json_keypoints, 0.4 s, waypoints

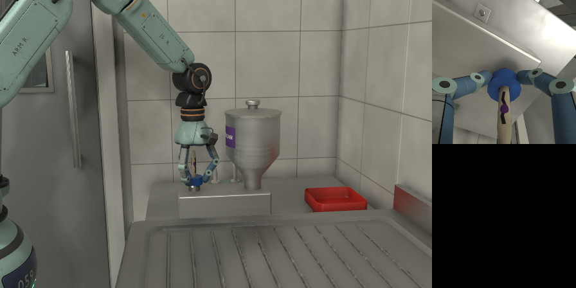R 397 259 92, 0 0 -100, -100 -7 0, 38, tips 0 -26 146, 23 14 146, -24 14 146. Base. Camera 459 -824 412, 0 98 -21, 100 0 -1
{"arm": {"points": [397.3, 259.3, 212.2, 426.0, 261.1, 92.2, 368.6, 257.1, 92.2], "thumb": [0.0, -26.2, 145.7], "index": [22.8, 13.8, 145.6], "middle": [-23.6, 14.2, 145.9]}, "base": [0.0, 0.0, 0.000]}

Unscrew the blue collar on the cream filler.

{"arm": {"points": [398.5, 259.7, 213.7, 430.7, 249.5, 93.7, 366.1, 269.7, 93.7], "thumb": [0.0, -31.9, 146.1], "index": [26.9, 16.2, 145.9], "middle": [-27.4, 16.8, 146.1]}, "base": [0.0, -0.1, 0.000]}
